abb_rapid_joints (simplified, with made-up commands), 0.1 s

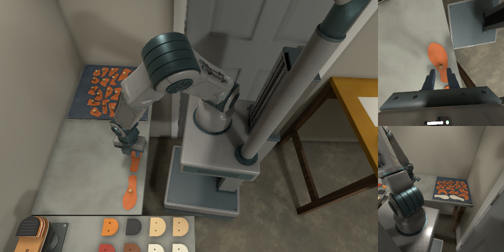R joints -59 37 -35 135 58 24 69, 365 164 851, 0 -1 -100, -100 8 0, 28. Torso joints 552. Base. Camera 159 539 1687, -1 -55 -84, -99 -11 8
MoveAbsJ [-59.3,36.9,-34.9,135.5,58.1,23.5,69.1], v10, fine, tool0;
g_MoveTo 28.1;
Set_torso [551.7];
Set_base [0.0,0.0,0.0];

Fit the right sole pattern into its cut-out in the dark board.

MoveAbsJ [-57.8,37.8,-33.1,135.3,59.8,22.5,67.4], v80, fine, tool0;
